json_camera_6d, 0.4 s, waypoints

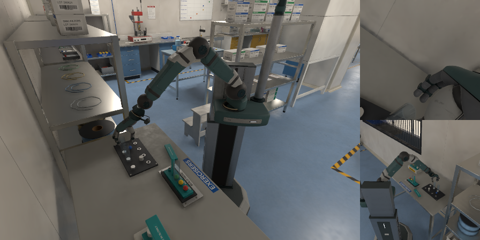R -283 110 968, -5 86 50, -94 12 -31, 43, tips 15 18 125, 24 76 126, 7 76 125. Base. Camera 1587, 1 -86 -52
{"arm": {"position": [-0.283, 0.110, 0.968], "rotation": [0.329, 0.492, -0.806, -0.943, 0.123, -0.310], "gripper": 0.043, "thumb": [0.015, 0.018, 0.125], "index": [0.024, 0.076, 0.126], "middle": [0.007, 0.076, 0.125]}, "base": [0.000, 0.000, 0.000]}

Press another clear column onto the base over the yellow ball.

{"arm": {"position": [-0.284, 0.153, 0.994], "rotation": [0.330, 0.491, -0.806, -0.942, 0.122, -0.311], "gripper": 0.043, "thumb": [0.015, 0.018, 0.125], "index": [0.024, 0.077, 0.125], "middle": [0.007, 0.076, 0.125]}, "base": [0.000, 0.000, 0.000]}
